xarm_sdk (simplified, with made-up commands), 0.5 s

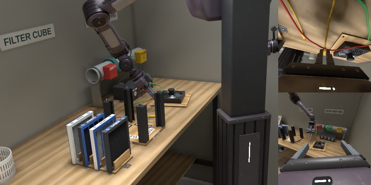R 324 -209 1045, 33 94 -7, 93 -32 17, 110. L 298 242 871, -18 -57 -80, 95 -30 0, 10. Base. Camera -1189 544 1425, 93 -14 -33, -18 -98 -8
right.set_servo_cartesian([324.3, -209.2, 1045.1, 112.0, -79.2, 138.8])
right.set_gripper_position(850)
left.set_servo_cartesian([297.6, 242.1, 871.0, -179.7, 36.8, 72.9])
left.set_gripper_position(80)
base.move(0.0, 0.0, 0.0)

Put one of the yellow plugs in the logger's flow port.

right.set_servo_cartesian([324.0, -209.0, 1045.2, 111.9, -79.2, 138.8])
left.set_servo_cartesian([326.4, 220.0, 932.1, -179.6, 38.5, 96.0])
left.set_gripper_position(0)
base.move(-0.2, -0.1, 0.0)
